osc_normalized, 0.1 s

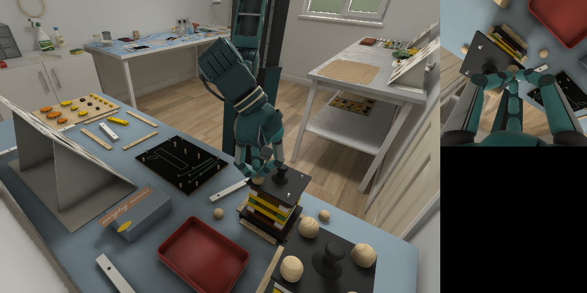R 506 80 165, -5 11 -99, -28 -96 -9, 7, tips 0 -11 151, 11 6 152, -10 6 152. Base. Camera 900 75 501, -80 -17 -58, -23 97 3

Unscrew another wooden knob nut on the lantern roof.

[-0.003, -0.003, 0.001, -0.013, 0.042, -0.342, 0.72, 0.000, -0.025, 0.007, 0.000, 0.000, 0.000, -0.017, 0.012, 0.004, 0.000, 0.000, 0.000]
